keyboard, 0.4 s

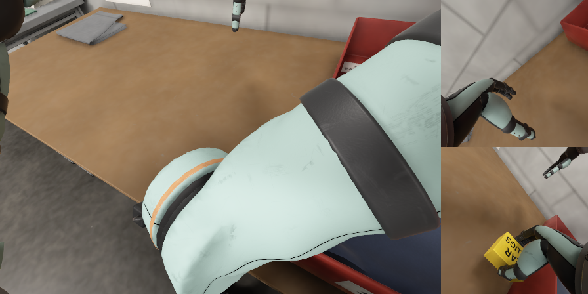R 0 306 136, 1 100 0, 29 0 96, 44, tips 13 11 105, 17 67 105, 3 67 105. L 18 172 456, -8 100 1, -15 0 -99, 71, tips 12 3 105, 18 -81 105, 3 -81 105. Base. Head 17 34. Camera 1174, -8 80 59, 99 10 0

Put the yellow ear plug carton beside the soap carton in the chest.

R> d2 r51 w2 x15 L> x1
